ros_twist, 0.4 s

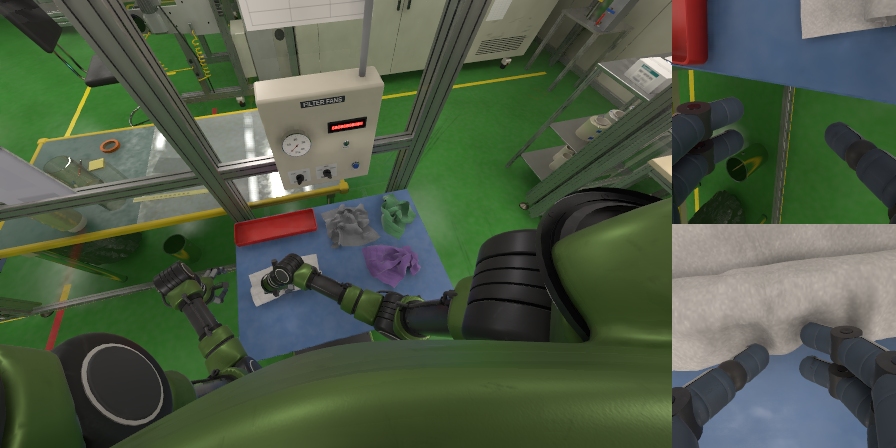R 331 146 856, 0 0 -100, 1 -100 0, 19, tips 0 -18 145, 12 19 148, -12 17 146. L 398 348 912, 46 -14 -87, -88 0 -47, 51, tips 0 35 145, 12 -33 146, -12 -33 146. Base. Camera 95 -13 1773, 45 -11 -88, -23 -97 0

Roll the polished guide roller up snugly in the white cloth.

right_twist: {linear: {x: -0.033, y: 0.000, z: 0.000}, angular: {x: 0.00, y: 0.00, z: 0.00}}
right_gripper: {position: 0.019}
right_thumb: {thumb_x: 0.000, thumb_y: 0.000, thumb_z: 0.000}
right_index: {index_x: 0.000, index_y: -0.002, index_z: -0.004}
right_middle: {middle_x: 0.000, middle_y: 0.000, middle_z: 0.000}
left_twist: {linear: {x: 0.000, y: 0.000, z: 0.000}, angular: {x: 0.00, y: 0.00, z: 0.00}}
left_gripper: {position: 0.052}
left_thumb: {thumb_x: 0.000, thumb_y: 0.000, thumb_z: 0.000}
left_index: {index_x: 0.000, index_y: 0.000, index_z: 0.000}
left_middle: {middle_x: 0.000, middle_y: 0.000, middle_z: 0.000}
cmd_vel: {linear: {x: 0.000, y: 0.000}, angular: {z: 0.000}}
